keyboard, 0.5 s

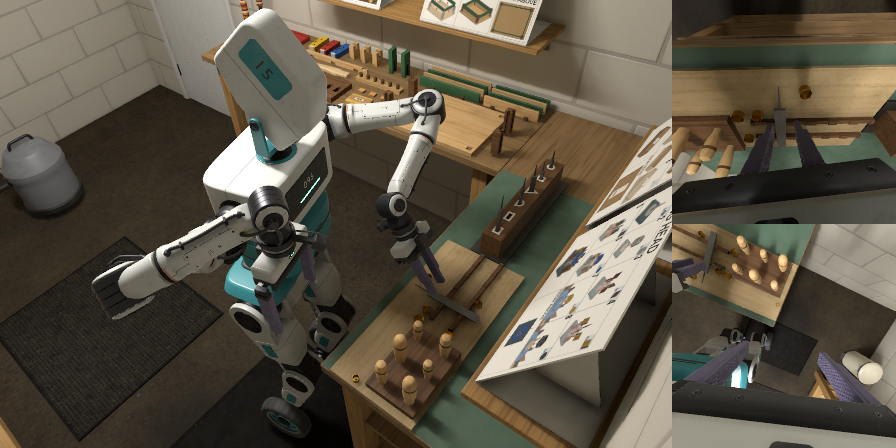R -173 836 623, 0 100 0, -44 0 -90, 128. L 155 1119 859, 41 84 -35, 57 7 82, 36. Base. Camera 1182, -7 71 70, 99 10 0

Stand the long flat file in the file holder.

L> a2 f1 s6 i2 e5 l3
